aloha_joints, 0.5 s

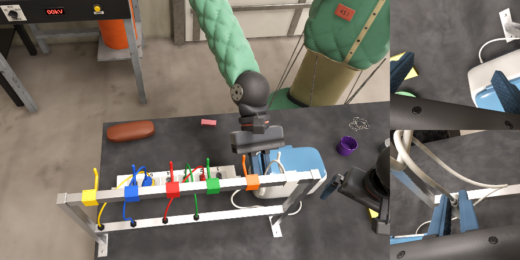R joints 118 32 -119 95 -89 23 26, 951 -11 198, 59 56 -58, 69 -73 0, 12. L joints 102 36 -91 85 98 -97 49, 885 188 167, 0 0 -100, 0 -100 0, 110. Torso joints 532. Camera 1275 -6 836, -47 -27 -84, -54 84 2
[1.778, 0.637, -1.580, 1.477, 1.719, -1.696, 0.848, 1.00, 2.062, 0.560, -2.071, 1.651, -1.557, 0.405, 0.460, 0.11, 0.532]

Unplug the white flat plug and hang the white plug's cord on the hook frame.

[1.778, 0.637, -1.580, 1.477, 1.719, -1.696, 0.848, 1.00, 2.065, 0.559, -2.073, 1.652, -1.562, 0.405, 0.470, 0.42, 0.532]
